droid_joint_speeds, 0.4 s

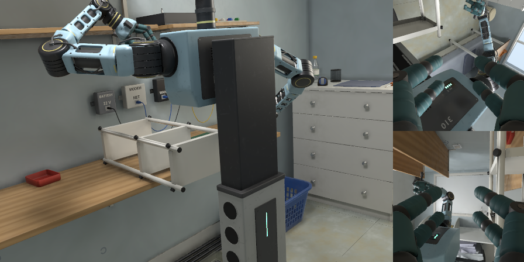R joints -39 61 7 82 -5 88 -123, 329 -360 1048, 41 89 21, 1 23 -97, 38, tips 18 -27 131, 19 27 131, -19 27 131, -19 -27 131. L joints 93 43 -59 106 -45 84 -19, 352 28 1347, -29 -68 -67, 7 -71 70, 37, tips 18 27 131, 19 -27 131, -19 -27 131, -19 27 131. Torso joints 822. Base. Camera -851 846 1346, 74 -63 -23, -66 -75 -8

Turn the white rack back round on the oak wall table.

[0.70, 0.43, -0.53, 0.24, -0.67, -0.31, 0.47, 0.66, 0.000, 0.000, 0.000, 0.000, 0.000, 0.000, 0.000, 0.000, 0.000, 0.000, 0.000, 0.000, -0.40, 0.13, -0.25, -0.08, -0.31, -0.24, -0.52, 0.66, 0.000, 0.000, 0.000, 0.000, 0.000, 0.000, 0.000, 0.000, 0.000, 0.000, 0.000, 0.000, -0.002, 0.000, 0.000, 0.000]
